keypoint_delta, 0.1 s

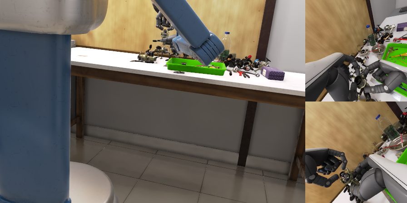R 94 147 1937, -68 11 72, 73 9 67, 23, tips 20 43 176, 33 87 178, 8 88 177, -15 61 79, -31 59 72. L 86 89 1955, 1 99 -14, -70 -9 -71, 3, tips 10 -48 155, 39 -81 157, 9 -64 107, -14 -58 95, -30 -56 85. Camera 1040, 2 28 96, 100 -8 0

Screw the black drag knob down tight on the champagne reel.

R500500500511501510489498490t505534488i497479492m500486494r500500500l501499500 L500500500495499494506500505t512506500i488494500m500501499r500500500l500500500
